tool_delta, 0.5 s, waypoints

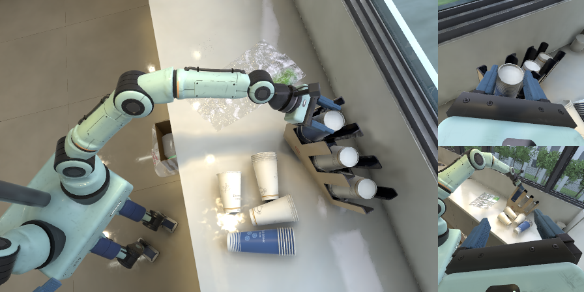R -387 613 -90, 71 16 69, 68 -43 -60, 94. L 223 717 340, 84 51 -18, -33 23 -91, 55. Camera 1009, -10 93 36, 99 10 0

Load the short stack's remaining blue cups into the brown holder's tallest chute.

R500500500 L498500499499501500498
